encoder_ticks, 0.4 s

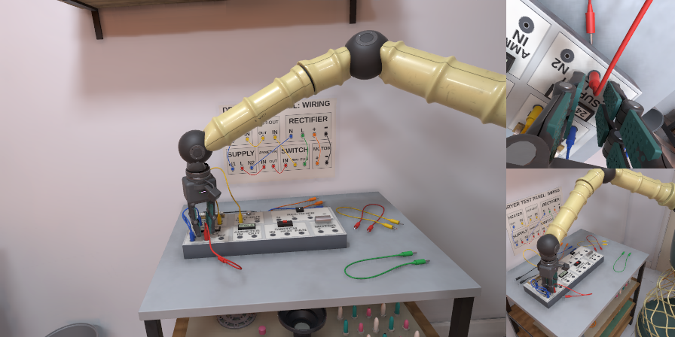R joints 114 3 50 75 120 63 81, 857 110 82, 9 -4 -99, 40 92 0, 25. Torso joints 529. Camera 176 597 499, 66 -68 -30, -73 -68 -6
3342,2083,2622,2902,3414,2762,2970,25,529

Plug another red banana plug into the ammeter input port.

3355,2087,2626,2909,3416,2768,2973,25,530
